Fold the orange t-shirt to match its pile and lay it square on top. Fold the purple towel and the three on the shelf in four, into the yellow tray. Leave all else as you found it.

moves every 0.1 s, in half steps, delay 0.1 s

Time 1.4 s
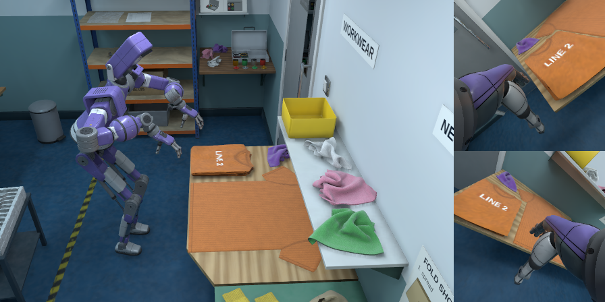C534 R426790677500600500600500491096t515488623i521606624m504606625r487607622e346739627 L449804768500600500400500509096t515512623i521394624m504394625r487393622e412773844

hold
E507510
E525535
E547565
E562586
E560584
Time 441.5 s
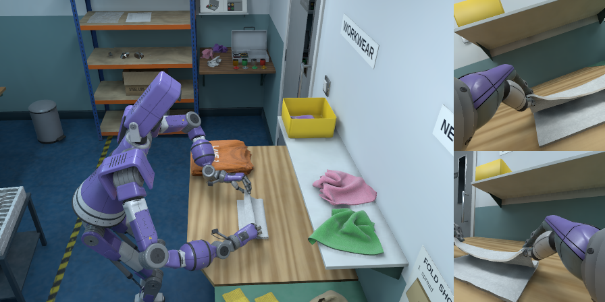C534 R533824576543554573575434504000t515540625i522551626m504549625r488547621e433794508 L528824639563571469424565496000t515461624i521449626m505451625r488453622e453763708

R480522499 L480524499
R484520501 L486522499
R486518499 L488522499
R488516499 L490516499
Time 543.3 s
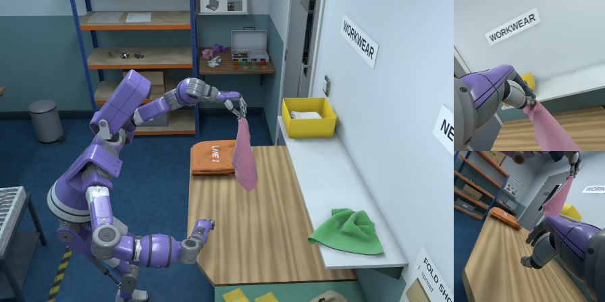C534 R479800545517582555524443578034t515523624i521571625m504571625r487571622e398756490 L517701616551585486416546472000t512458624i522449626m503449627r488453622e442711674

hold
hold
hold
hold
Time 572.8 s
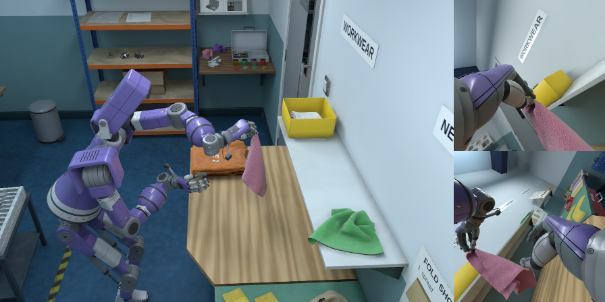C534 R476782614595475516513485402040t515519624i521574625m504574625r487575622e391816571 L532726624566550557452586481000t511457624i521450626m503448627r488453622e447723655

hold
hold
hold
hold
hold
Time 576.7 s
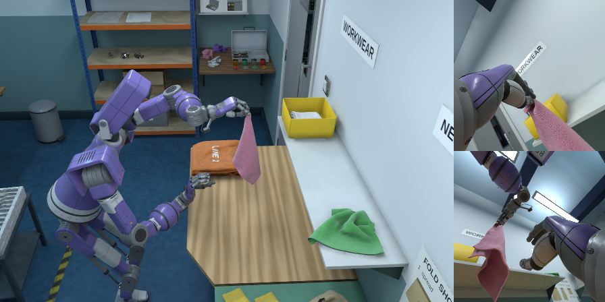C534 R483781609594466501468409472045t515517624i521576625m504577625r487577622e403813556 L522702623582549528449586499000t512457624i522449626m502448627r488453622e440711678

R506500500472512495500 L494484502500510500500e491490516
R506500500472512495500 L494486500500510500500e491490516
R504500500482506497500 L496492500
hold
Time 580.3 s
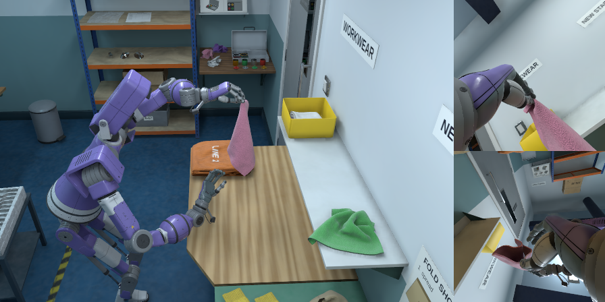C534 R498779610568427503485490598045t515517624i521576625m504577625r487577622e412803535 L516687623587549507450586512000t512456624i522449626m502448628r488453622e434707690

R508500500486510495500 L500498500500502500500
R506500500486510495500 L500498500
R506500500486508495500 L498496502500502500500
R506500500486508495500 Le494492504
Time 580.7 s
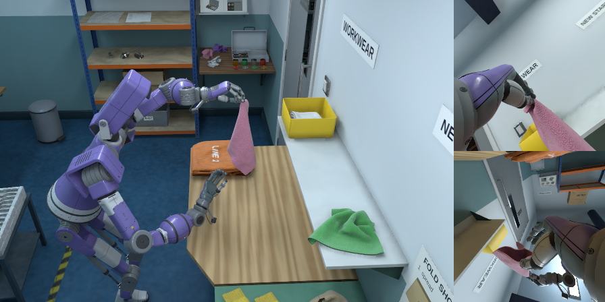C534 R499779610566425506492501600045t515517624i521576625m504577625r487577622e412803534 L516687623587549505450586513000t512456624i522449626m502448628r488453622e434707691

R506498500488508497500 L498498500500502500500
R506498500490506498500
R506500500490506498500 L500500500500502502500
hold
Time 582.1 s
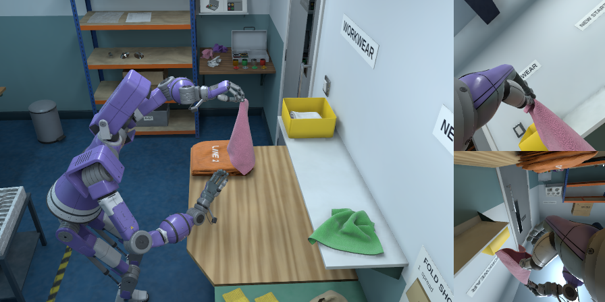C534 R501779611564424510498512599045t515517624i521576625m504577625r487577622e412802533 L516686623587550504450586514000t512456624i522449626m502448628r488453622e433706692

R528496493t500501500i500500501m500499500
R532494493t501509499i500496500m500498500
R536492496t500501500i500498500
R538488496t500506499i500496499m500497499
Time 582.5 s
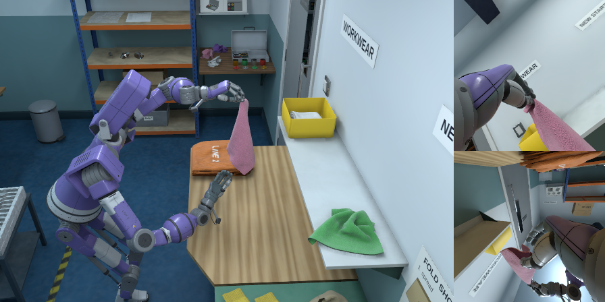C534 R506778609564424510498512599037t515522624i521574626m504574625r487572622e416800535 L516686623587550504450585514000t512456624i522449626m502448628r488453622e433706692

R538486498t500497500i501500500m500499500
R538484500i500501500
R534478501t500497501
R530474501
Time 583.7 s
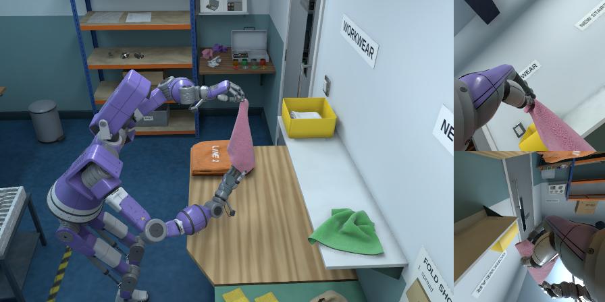C534 R521767610564424510498512599035t515522625i521572625m504571625r487572622e428792539 L516686623587550504450586514000t512456624i522449626m502448628r488453622e433706691

hold
Rt500504500i500498500m500497500r500497500
Rt500506500i500496500m500495500r500495500
Rt500506500i500496500m500495500r500495500
Rt500505500i500496500m500495500r500494500
Rt500505500i500496500m500495500r500494500
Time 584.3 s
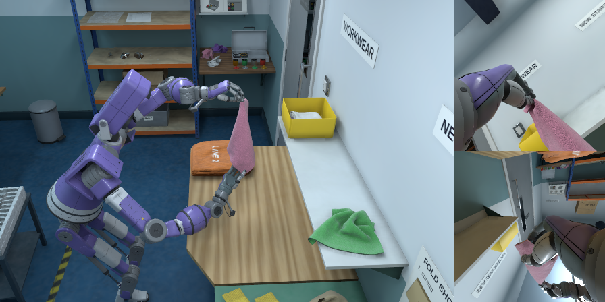C534 R521767610564424510498512599025t515528625i521568625m504566625r487567622e428792538 L516686623587550504450586514000t512456624i522449626m502448628r488453622e433706692

Rt500505500i500496500m500495500r500494500
Rt500505500i500496500m500495500r500494500
Rt500505500i500496500m500495500r500494500
Rt500505500i500496500m500495500r500494500
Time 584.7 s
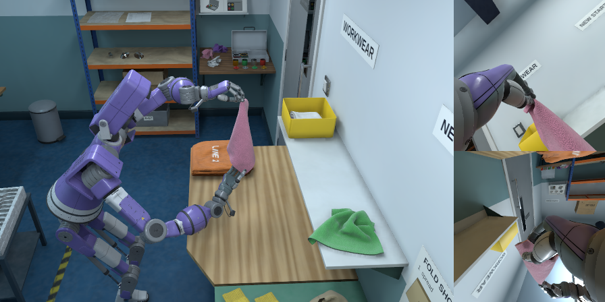C534 R521767610564424510498512599013t516534625i521563625m504560625r487559622e428792538 L516686623587550504450586514000t512456624i522449626m502448628r488453622e433706692

Rt499505500i500496500m500495500r500494500
Rt499505500i500495500m500495500r500494500
Rt500505500i500495500m500495500r500494500
Rt500506500i500495500m500494500r500494499
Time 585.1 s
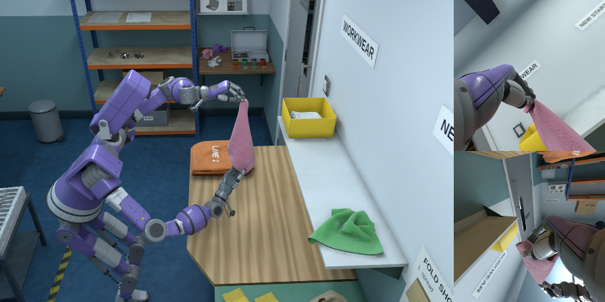C534 R521767610564424510498512599002t515539625i521558625m504554626r487552622e428792538 L516686623587550504450586514000t512456624i522449626m502448628r488453622e433706692

Rt500507499i500495500m500494499
Rt500508499i500494500m500493499
Rt501504498i500493499m500497498
Rt501504498i500492498m500497498
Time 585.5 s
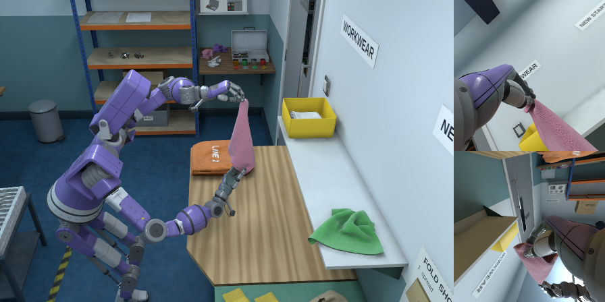C534 R521767610564424510498512599000t514539626i521555627m504552627r487547621e428792538 L516686623587550504450586514000t512456624i522449626m502448628r488453622e433706692

Rt502524493i499488496m501492496
Rt504540483i498481491m501488494
Rt507551473i497474486m502484491
hold
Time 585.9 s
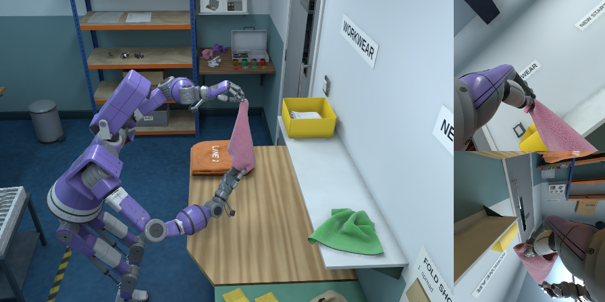C534 R521767610564424510498512599000t513541626i521553626m503551627r487547621e428792538 L516686623587550504450586514000t512456624i522449626m502448628r488453622e433706692

Rm503484491
hold
hold
hold
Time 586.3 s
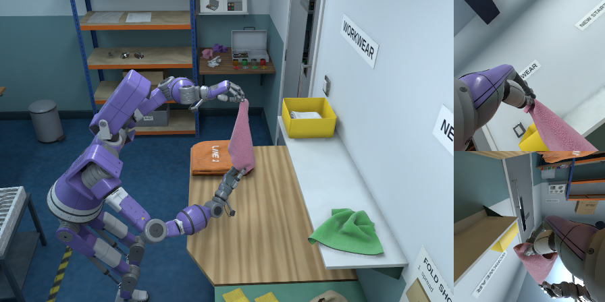C534 R521767610564424510498512599000t514543625i521553626m504552627r487547621e428792538 L516686623587550504450586514000t512456624i522449626m502448628r488453622e433706692

hold
hold
hold
hold
hold
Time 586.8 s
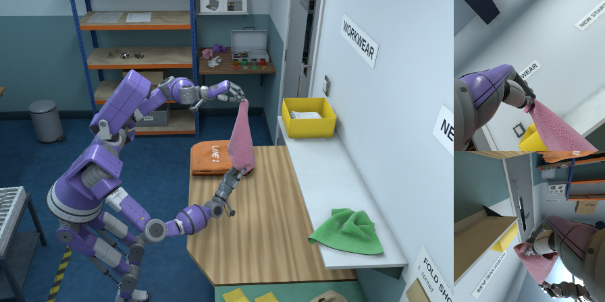C534 R521767610564424510498512599000t514543625i522553626m504552627r487547621e428792538 L516686623587550504450586514000t512456624i522449626m502448628r488453622e433706691

hold
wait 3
R500498498504498502500 L500502502
R500496498506496506500 L500504506498502500500
R500494496508494508500 L500506508
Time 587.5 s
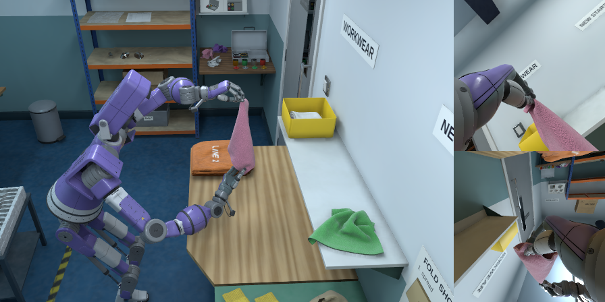C534 R521767610565425509497510599000t514543625i522553626m504552627r487547621e428792538 L516686623587550504450586514000t512456624i522449626m502448628r488453622e433706692

R500494494510494510500 L500506510498502500500
R498492494510494510500 L498506510
R498494494510494510500 L498508510498502500500
R500494494512494511500 L498508510
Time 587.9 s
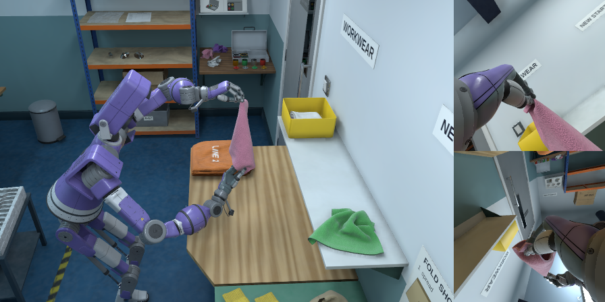C534 R521766608570429508493504600000t514543625i522553626m504552627r487547621e427792537 L515688625587550502450586513000t512456624i522449626m502448628r488453622e433708694

R500492494511492513500 L499508512498502500500
R500492494511492513500 L499508512498504500500
R498490492513492513500 L499508512
R498492492513492513500 L497508512498502502500
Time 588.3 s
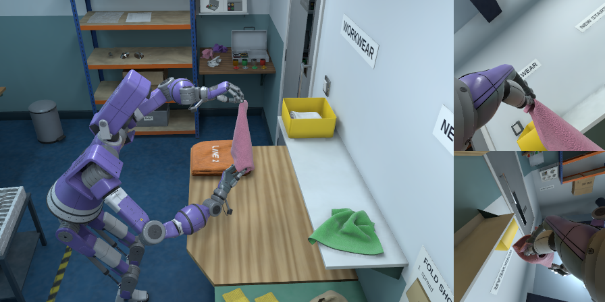C534 R521765607575434506488496599000t514543625i522553626m504552627r487547621e427792536 L515689627587550500451586513000t512456624i522449626m502448628r488453622e432710697

R500490492513492513500 L497508512
R500490492513492515500 L497510514498504500500
R500490494515492515500 L499510514498504500500
R498490492515490515500 L499510516
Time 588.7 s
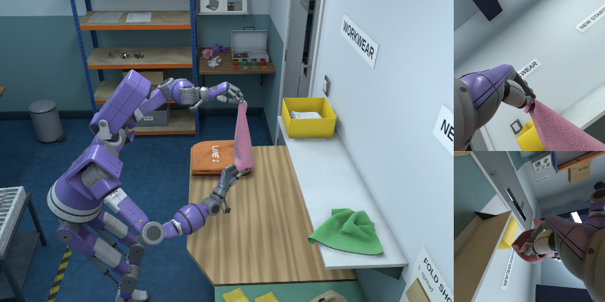C534 R522763605582442504483483597000t514543625i522553626m504552627r487547621e426792534 L515691630587550498451586513000t512456624i522449626m502448628r488453622e431712700

R500488492515490517500 L497512514498502502500
R500488490515490517500 L497512514498504500500
R498488492517490517500 L497512514496504500500
R498488490517488517500 L499512518
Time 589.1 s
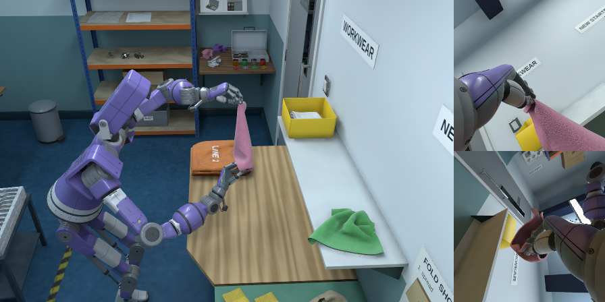C534 R522761604587452504479470593000t514543625i522553626m504552627r487547621e425791533 L514694633586550495451586513000t512456624i522449626m502448628r488453622e430714703

R500486490517488517500 L497512516498502502500
R500486490519488519500 L497512516498504502500e487506519
R500488492519490519500 L497514516498504500500e487508519
R500486492519488519500 L497514518496504500500e487510519
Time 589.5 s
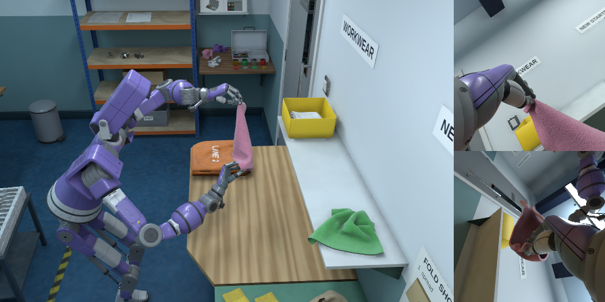C534 R522758602593463506476455586000t514543625i522553626m504552627r487547621e425791531 L514696636586551492450586512000t512456624i522449626m502448628r488453622e428716707

R500488490519488521500 L497516516
R501484488521488521500 L497514518496504502500
R500486490521486521500e499494488 L497516516
R500484492521486521500e501492488 L497514516498504500500
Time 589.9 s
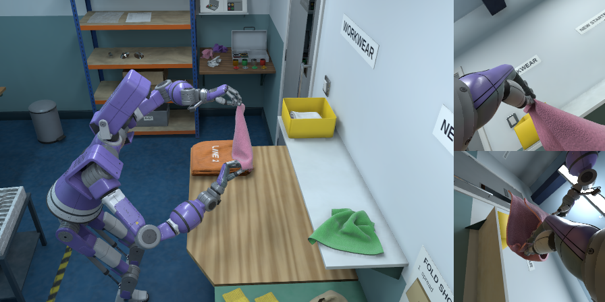C534 R522756600596474509477442578000t514543625i522553626m504552627r487547621e424791529 L513699639586551490450586511000t512456624i522449626m502448628r488453622e425719711

R500484490521488521500e498494490 L499514516496504500500
R500486490521488521500e498498494 L499516516496504500500
R500486490521486523500e498500496 L497518516496504502500
R502486492523486523500e498500498 L495516516498504502500
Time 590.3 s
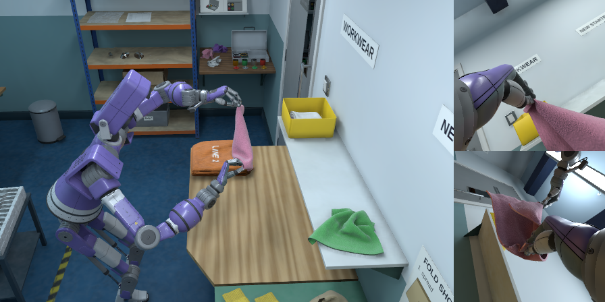C534 R522754598598489517481426564000t514544625i522553626m504552627r487547621e424789527 L513703643585551486450586510000t512456624i522449626m502448628r488453622e423722714

R500484492523486523500e498500498 L497514516496504500500
R502484492523486523500e498502500 L497518516496504500500
R502484490523486523500e498506504 L497518516496504502500
R502484492523486523500e498508508 L497516512496506502500
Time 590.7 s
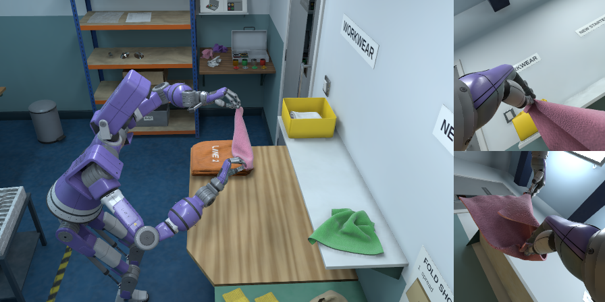C534 R523751597597501525487415551000t513544625i522553626m504552627r487547621e423790527 L512706646584551483450586509000t512456624i522449626m502448628r488453622e420725718

R500484492523484525500e495516518 L497518514
R502484494523484523500e492528540 L497518512498504500500
R502484494525486523500e493542564 L497516512496504500500
R504486492525486525500e495542574 L497518512496506500500
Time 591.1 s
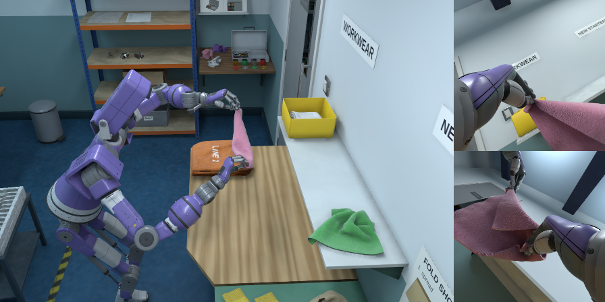C534 R523748596592513538500406534000t513544625i521553626m504552627r487547621e423793531 L512710648583551479450586509000t512456624i522449626m502448628r488453622e418728720

R502484492525486525500e499528566 L497518512496504500500
R502486492525486525500e504516550 L498520510496504502500
R504486494525486525500e508508538 L498518508496504502500
R504486494525486525500e511502532 L498518508496504500500
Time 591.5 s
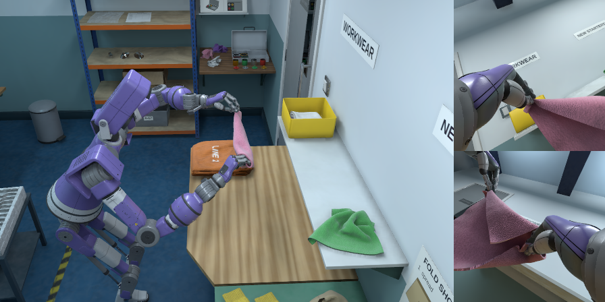C534 R523745595584521550514402517000t513544625i521552626m504553627r487547621e422799543 L511714651582550474450586508000t512456624i522449626m502448628r488453622e415731723

R504486496523486523500e511498526 L498518506496504500500
R502492498515490515500e507498516 L498512504
hold
hold
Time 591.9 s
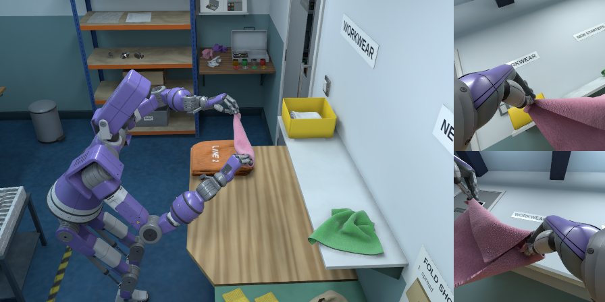C534 R524743595576525560527404506000t513544625i521552626m504553628r487547621e424799548 L511716652582550472450586507000t512456624i522449626m502448628r488453622e414733724

hold
hold
R500494498506498508500 L500508502498502500500
R502488498511496517500e508494510 L498516504494504500500
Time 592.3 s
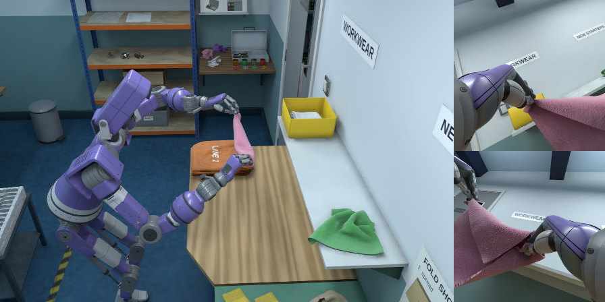C534 R523743594576525560527404506000t513544625i521552626m504553628r487547621e424799549 L511716652582550472450586507000t512456624i522449626m502448628r488453622e413733724

R502484500511498519500e512492511 L498520506490502500500
R502484502507500516500e512492511 L496520506488500497500
R500486500505502516500e511492515 L496520504488500497500m503518490
R500484500505502516500e511492515 L498520504488502497500
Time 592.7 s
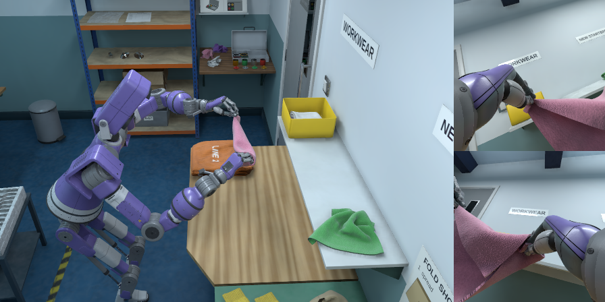C534 R524740595572530563539408500000t513544625i521552626m504553628r487547621e426798551 L510721652582547467451587502000t512456624i522449626m503448628r488453622e412737725

R502484502505502516500e513490513 L498518504488502497500
R502486502505502514500e514490511 L498520504488500497500
R502486500503502514500e514488509 L498520504488500497500
R502486500503502514500e514488507 L498522504488500497500
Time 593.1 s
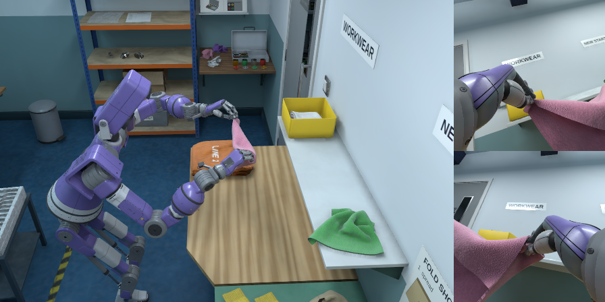C534 R524738595569535563549413496000t513544625i521552626m504553628r487547621e429796553 L509724653583543463452588495000t512456624i522449626m503447628r488453622e411742726

R500486502505502516500e514486505 L496520504488502497500
R500486504505502516500e514486505 L496520504488502497500
R500486504505504514500e514484503 L498518504488500497500
R502488502505504514500e514484501 L498520502488500497500
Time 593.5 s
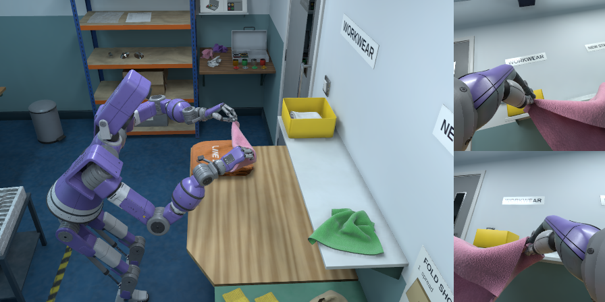C534 R524735595566540564557418493000t513544625i521552626m504553628r487547621e432793554 L509728654583539459453588488000t512456624i522449626m503447628r488453622e410747727

R502486502505502514500e514482499 L498520502488500497500
R502488504503502514500e516480497 L498520502488500497500
R502486504503502514500e516480495 L498518502488500497500
R502488504503502514500e514480495 L498520502488502499500
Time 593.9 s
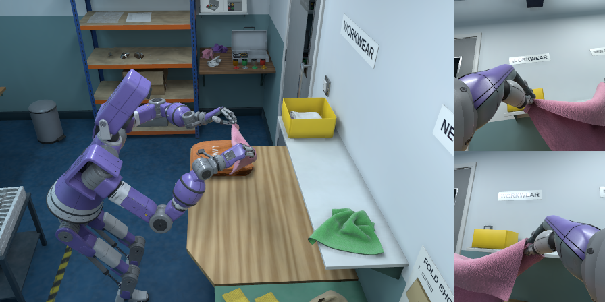C534 R524733596563545564565425488000t513544625i521552626m504553628r487547621e435789554 L508732654584533456455587480000t512456623i522449626m503447628r488453622e409751727

R500486504505502514500e514478495 L498520504490502498500t509462477
R500488504505502514500e514480493 L498518504490500498500
R502488504503502514500e514480493 L498520502490500498500
R502488504503502512500e514478493 L496518500488500497500
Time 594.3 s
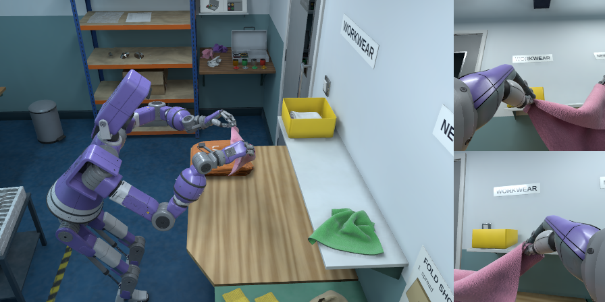C534 R524730597559548565572432485000t513544625i521552626m504553628r487547621e438785553 L508735655584529453456586475000t512455623i522449626m503447628r488453622e408756726

R500488506503502512500e512478493 L498516502490500500500
R500490506503502512500e512478493 L498518502490500500500
R502488504503502512500e512478493 L498516502490500498500
R502490504503502512500e512476493 L498518502490500498500
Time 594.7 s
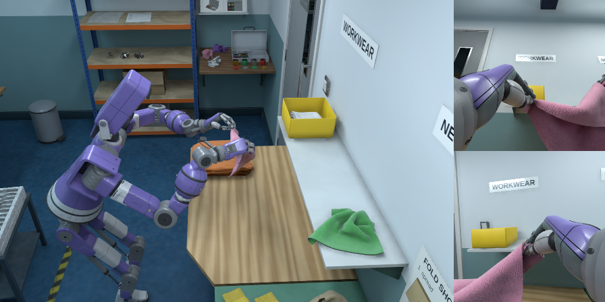C534 R524728598555552565578440482000t513544625i521552626m504553628r487547621e441781551 L507739655584524451457584468000t512455623i522449626m503447628r488453622e407760726

R502490506505502512500e510476492 L498516502490500498500
R500488506505502512500e510476492 L498516502492502498500
R500490506503500512500 L498516500492502498500
R502490504504500510500 L498516500492500500500
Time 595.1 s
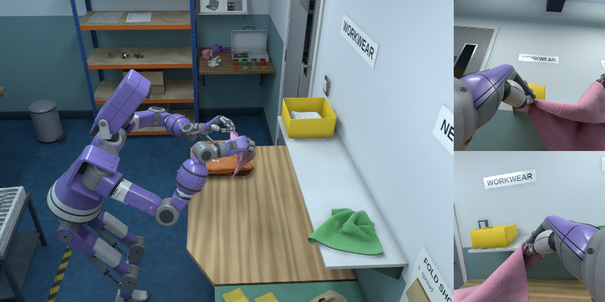C534 R524726599551555566583448479000t513544625i521552626m504553628r487547621e443776550 L507743655584519449458583463000t512455623i522449626m503447628r488453622e406763725

R502492506504502510500 L498514500492500500500
R500490506504502510500 L498514502492500498500
R500492508502502510500 L498514502492500498500
R502492506502502510500e508478494 L498514500492500500500
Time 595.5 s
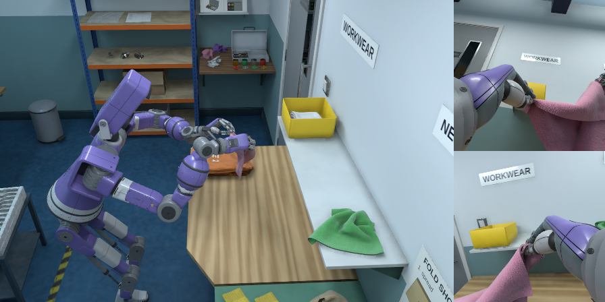C534 R524724601548557567586454478000t513544625i521552626m504553628r487547621e445772551 L506745655584516448459581458000t512455623i522449626m503447628r488453622e406766724

R502492506504502508500e509478488 L498512500492500500500
R500492504504502508500e506480490 L498512500492500498500
R500494506504500508500e506482498 L498512500492500498500
R500492504502500508500 L498510502494500498500
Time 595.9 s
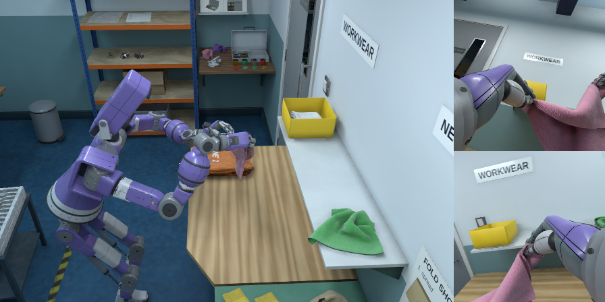C534 R524723602545558568588460476000t513544625i521552626m504553628r487547621e447768550 L506748655584512447460579453000t512455623i522449626m503447628r488453622e405770723

R502494504502502508500 L498512502494500500500
R500492506502502508500 L498510500494500500500
R500494506504500508500 L500510500494500500500
R500494504504500506500 L500510500494502500500
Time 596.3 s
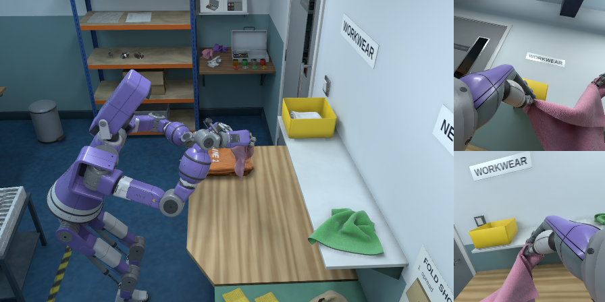C534 R524721603542560568590466475000t512544625i521552626m504554628r487547621e448765551 L505750656584509447460577450000t511455623i522449626m503447628r488453622e405772722

R502494504502502506500 L498510498496502498500
R500494504502502506500 L498510498496500498500
R500496506502500506500 L498508500496500500500
R500496504502500506500e504486496 L500506502496500500500
